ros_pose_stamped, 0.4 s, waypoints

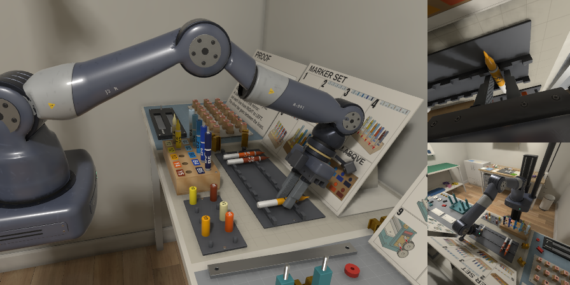R 595 -104 24, -51 0 -86, -1 -100 0, 23. Base. Camera 247 -653 441, 27 87 -41, 96 -29 2
pose: {position: {x: 0.5945, y: -0.1043, z: 0.0237}, orientation: {x: 0.965, y: -0.006, z: -0.263, w: 0.001}}
gripper: {position: 0.0226}
base: {forward: 0.0000, left: 0.0000, turn_left: 0.000}

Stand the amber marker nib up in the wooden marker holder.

pose: {position: {x: 0.5944, y: -0.1041, z: 0.0283}, orientation: {x: 0.965, y: -0.006, z: -0.263, w: 0.001}}
gripper: {position: 0.0000}
base: {forward: 0.0000, left: -0.0001, turn_left: 0.000}
